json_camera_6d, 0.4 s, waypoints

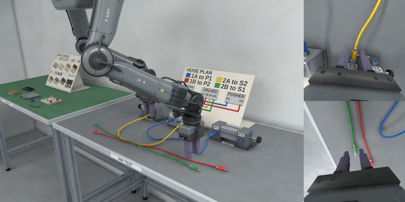R 152 197 1086, 5 95 31, 71 -25 66, 31. L -12 69 1563, 5 95 30, -70 -18 69, 31. Base. Camera 591, -5 -95 -30
{"right": {"position": [0.152, 0.197, 1.086], "rotation": [-0.701, -0.183, 0.689, 0.711, -0.252, 0.657], "gripper": 0.031}, "left": {"position": [-0.012, 0.069, 1.563], "rotation": [-0.709, 0.242, -0.662, -0.703, -0.180, 0.688], "gripper": 0.031}, "base": [0.000, 0.000, 0.000]}

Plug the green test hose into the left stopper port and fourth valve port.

{"right": {"position": [0.152, 0.197, 1.086], "rotation": [-0.701, -0.183, 0.689, 0.711, -0.252, 0.656], "gripper": 0.031}, "left": {"position": [-0.022, 0.046, 1.556], "rotation": [-0.703, 0.243, -0.668, -0.709, -0.177, 0.682], "gripper": 0.031}, "base": [0.000, 0.000, 0.000]}
